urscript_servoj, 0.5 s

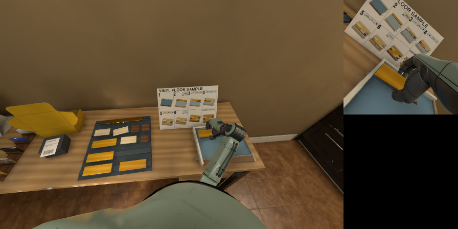R joints 14 15 107 28 -89 -36, 634 -24 942, 8 5 -100, 87 49 9, 52, tips 20 20 149, 31 92 150, 8 92 150, -14 52 67. Torso joints 677. Base. Head 23 49. Camera 102 30 1655, 61 26 -75, 39 -92 0
servoj([0.2499, 0.2641, 1.8701, 0.4857, -1.5530, -0.6247])
rq_move(139)
set_thumb([0.020, 0.020, 0.149])
set_index([0.031, 0.092, 0.150])
set_middle([0.008, 0.092, 0.150])
set_ring([-0.014, 0.052, 0.067])
set_torso([0.677])
set_base([0.000, 0.000, 0.0000])
set_head([0.3976, 0.8483])

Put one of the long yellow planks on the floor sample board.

servoj([0.2301, 0.2347, 1.8080, 0.4373, -1.4867, -0.6267])
rq_move(171)
set_thumb([0.021, 0.029, 0.148])
set_index([0.030, 0.087, 0.149])
set_middle([0.008, 0.087, 0.149])
